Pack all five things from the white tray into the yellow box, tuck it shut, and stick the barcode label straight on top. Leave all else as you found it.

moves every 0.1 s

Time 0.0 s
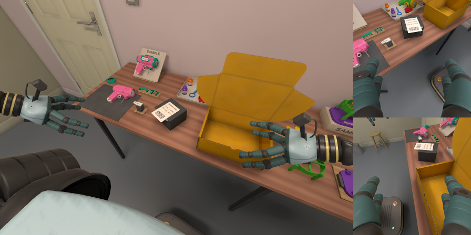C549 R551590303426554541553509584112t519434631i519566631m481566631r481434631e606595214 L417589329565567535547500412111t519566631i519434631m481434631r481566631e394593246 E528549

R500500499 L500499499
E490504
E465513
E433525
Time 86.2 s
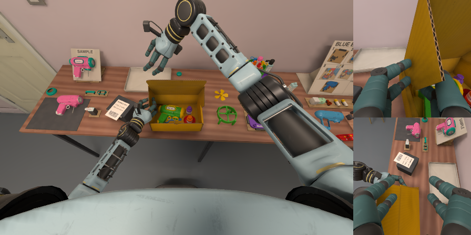C560 R473593363438579505500494600059t518462631i519538631m481538631r481462631e551571303 L466645356532519593595492469000t519506631i519492630m481491630r481505631e423616235 E500560

R501511478500502500500 Lt500477485i500527483m500529482r500469478
R501514476 Lt500477485
R501518477
R501521479
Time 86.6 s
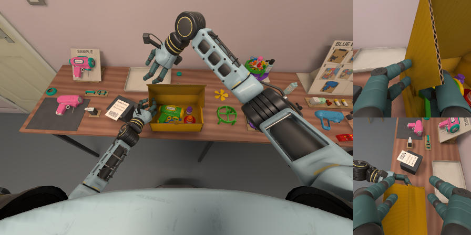C560 R473598356438579506501494600059t518462631i519538631m481538631r481465631e556579300 L466645356532519593595492469000t519506631i519493629m481492630r481505630e422616235 E500560

R500524483r500498500
R500527487r500496500
R500530491r500493501 Li500525485
R500532495r500491501
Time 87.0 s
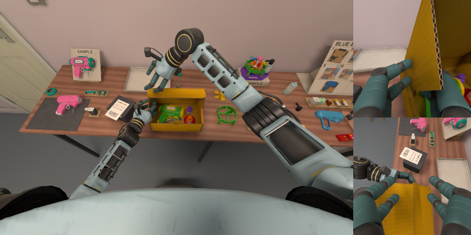C560 R473607352438579505501495600059t518462631i519538631m481538631r481466630e558585297 L466646356532518593595493469000t518506630i519494629m481491630r481505630e423617235 E500560

R500530500r500491501
R501526503r500491501
R501521505
R501517506t500506500i500494500m500494500r500504501
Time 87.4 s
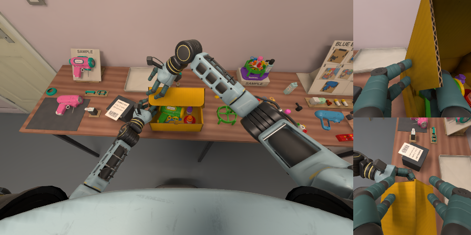C560 R473615353438579505501495600059t518462631i519538631m481538631r481458631e558587296 L466645356532518593595493469000t518506630i519493629m481491630r481504630e423617235 E500560

R501514506t500512500i500488500m500488500r500511500
R500511504t500512500i500488500m500488500
R500508502t500501500i500498500m500498500r500502500
R501507501t500500499i500496499m500496499r500506499
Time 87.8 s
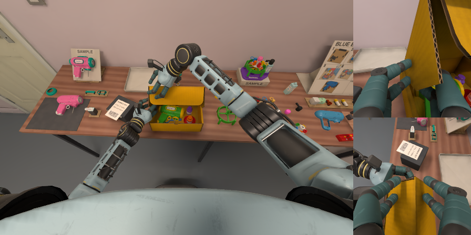C560 R473618354438579505501495600041t518472631i519528631m481528631r481464631e557588295 L466645356532519593595492469000t518506630i519493629m481491630r481504630e423616235 E500560

R501506501
R501506501
R501506501
R501506502
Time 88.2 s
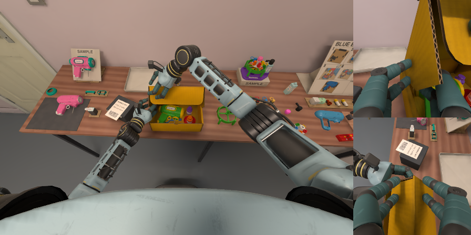C560 R473620355438579505501495600038t518472630i519526630m481527630r481466630e557588295 L466645356532519593595492469000t518506630i519493629m481491630r481504630e423616235 E500560

R501506502
R501506502
R501505502
R501505502
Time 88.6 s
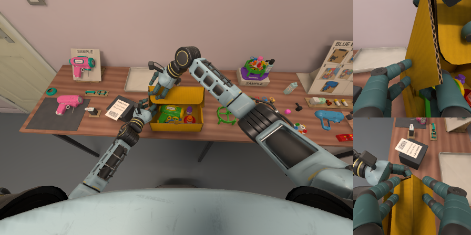C560 R473621356438579505501495600038t518472630i519526630m481527630r481466630e556588295 L466645356532519593595492469000t518506630i519493629m481491630r481504630e423616235 E500560

hold
hold
hold
hold
hold
hold
Li499525485r499470477
hold
hold
hold
hold
hold
hold
hold
hold
hold
hold
hold
Lt501477485i499524486m499529482r499470477
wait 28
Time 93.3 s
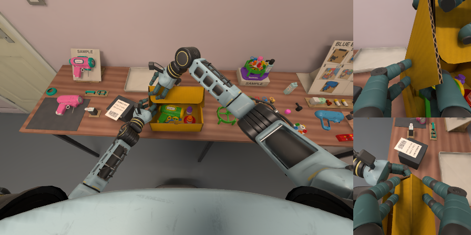C560 R473622356439579505501494600038t518472630i519526630m481527630r481466630e556588295 L466645356532519593595492469000t519506631i519493630m481491630r481505630e423616235 E500560

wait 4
Lt500482490i499518491m499523488r500476484
Lt500494497i500506497m500508496r500491495
Lt500501500i500499500m500499500r500501500
Lt500503500i500497500m500497500r500503500
Lt500505500i500495500m500495500r500505500
Lt500511500i500489501m500490501r500513500
Li500489501m500489500r500511500
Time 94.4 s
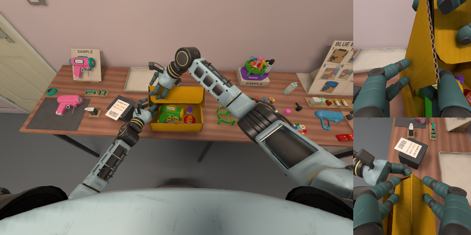C560 R473622356439579505501494600038t518472630i519526630m481527630r481467630e556588295 L466645356533518593595492468008t519512631i519487630m481486630r481510631e423616235 E500560

Lt500506500i500495501m500494501
Lm500500501r500503500
Lm500503500
hold
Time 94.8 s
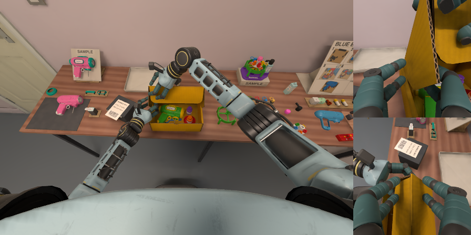C560 R473622356438579505501494600038t518472630i519526630m481527630r481467630e556588295 L466645356533518593595492468020t519518631i519482631m481481631r481518631e423616235 E500560

hold
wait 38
L500500498
L500500490500501500500
L499500479500502500500
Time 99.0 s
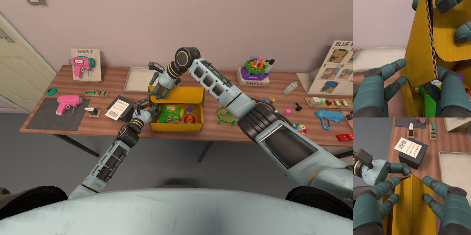C560 R473622356438579505501494600038t518472630i519526630m481527630r481466630e556588295 L466645354533519593594492468019t519518631i519482631m481482631r481518631e422616234 E500560

L499500469
L499500462
L498500459
R501501499501500500500 L495500460
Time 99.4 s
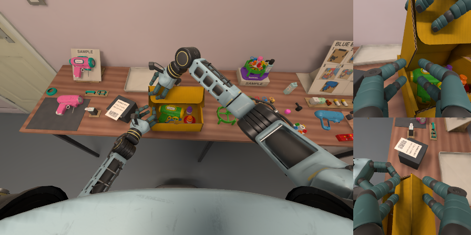C560 R473622356438579505501494600038t518472630i519526630m481527630r481467630e556588295 L465645341534519592594492467019t519518631i519482631m481482631r481518631e421614223 E500560

R501503497504500500500 L485499466
R501506494508500500500e512507495 L475497474
R501510489513500499500t500501500i500499499m500497499r500504500 L466495484
R501514485517500499500i500498499m500496499r500505500 L463494491501501500500t500501500i500499500m500499500r500501500
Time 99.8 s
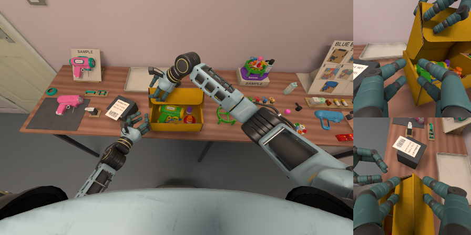C560 R473624354439578514501484599037t518472630i519525630m481528630r481467630e559591294 L456644333534519592594492467019t519518631i519482631m481482631r481518631e418610213 E500560

R500517483519500500500t500502500i500497499m500495499r500506500 L464494496501501503500
R500518482520500500500t500502499i500496499m500493499r500507499 L468496498502502506500e481490497
R501519482519500500500t500503499i500496499m500492499r500508499 L474499499503503512500i500499500
R501520482519500500500t500503499i500495499m500491498r500509499 L478503500505505517500
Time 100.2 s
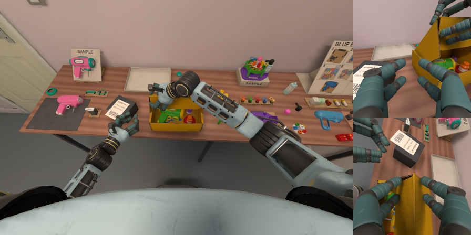C560 R473630348439573532501461592031t518475630i519522629m481527630r481469630e567598287 L445643332536520591593502463021t519519631i519481631m481481631r481519631e410606212 E500560

R501521484518500500500t500503499i500495499m500490498r500510499 L481504500506506520500
R501522485518500500500t500503500i500495499m500489498r500510499 L481505500506506521500
R501523486518500500500t500503500i500495499m500487497r500511498 L482506500506507522500
R501524487518500500500t500503499i500494498m500487496r500512497 L482506500505507522500
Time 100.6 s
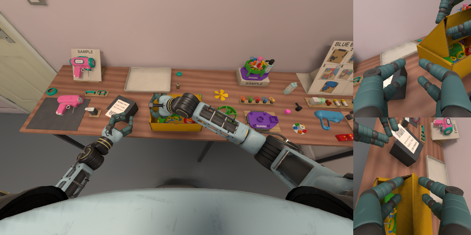C560 R473637344439564547501442581023t518478629i519518628m481525630r481472630e571604279 L438646332538522590586528457022t519519631i519481631m481481631r481519631e406604213 E500560

R501524488518500500500t500503499i500494498m500486496r500513497 L482505501505507522500
R501523490516500500500 L482505500505507522500
R501517492t500498501i500502501m500493499r500506499 L482505500506508521500
R501511494502500499500t500489502i500513503m500505501r500495501 L482505500506508521500e494497503
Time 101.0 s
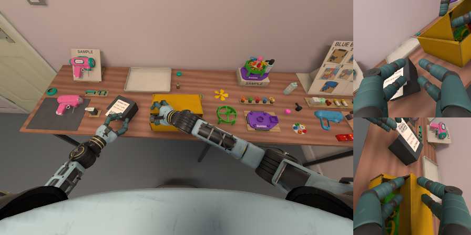C560 R472643341439555557501429570022t518479629i519516628m481525630r481475630e571609270 L431648333539527588571552452022t519519631i519481631m481481631r481519631e401602215 E500560

R501506496497500500500t500483502i500521503m500513501r500488501 L482505500506508521500e494497503
R501503497494500500500i500520502m500513501r500487501 L482505500505508522500e493497504
R501502498493500500500m500512501r500489501 L481505500505508522500e492496504
R501501498492500500500r500493500 L481505501505508521500
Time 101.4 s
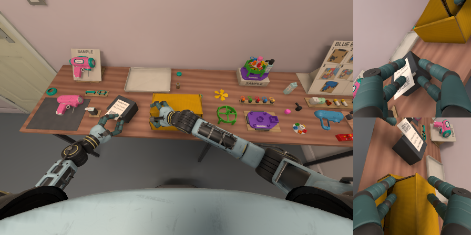C560 R473644339439559553501434575057t518463631i519536631m481538631r481461631e572609270 L424650333540532586549572450022t519519631i519481631m481481631r481519631e399601216 E500560

R501500498491500500500m500502500 L481505501505509521500
R501500497489500500500m500499500 L482505500505509521500
R501499496488500500500m500498500 L482504499505509521500
R501499496488500500500m500497500 L482505499505509521500
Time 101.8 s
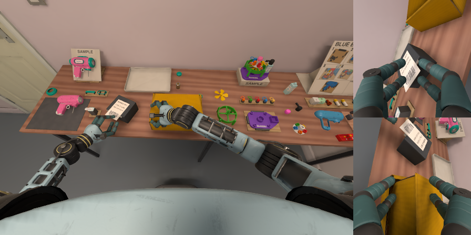C560 R473644338439566545501445583059t518462631i519538631m481542631r481461631e571607273 L418652333541537583523584451022t519519631i519481631m481481631r481519631e397600217 E500560

R501499496486500500500 L482505499504509521500
R501499497483500501500m500494500r500498500e497491515 L482505500504509521500
R501499497481500501500m500492500r500499500 L481505500504510521500
R501499498479500501500m500491500r500502500 L483505500504510520500
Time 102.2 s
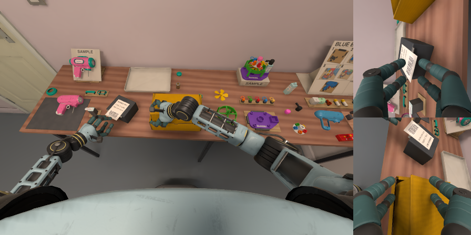C560 R473644337439573531502462593059t518462631i519538631m481543631r481459631e571604278 L411654333541543581495589455022t519519631i519481631m481481631r481519631e394598219 E500560

R501500498478500500500m500490500r500503500 L485504500503508517500
R500502499478500500500m500490500 L490502500503506512500
R500506499477500500500m500490499 L494501499502503507500
R501509500478500501500m500490499
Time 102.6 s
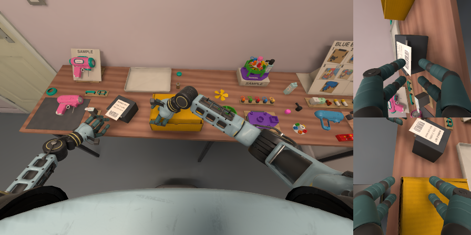C560 R473646337439579510502489599059t518462631i519538631m481539631r481461631e567602282 L407655333540546579480589458022t519519631i519481631m481481631r481519631e393597220 E500560

R501509500481500501500 L500499499500500501500
R501509500486500501500m500493500
R501508500491500500500
R501508499496500500500
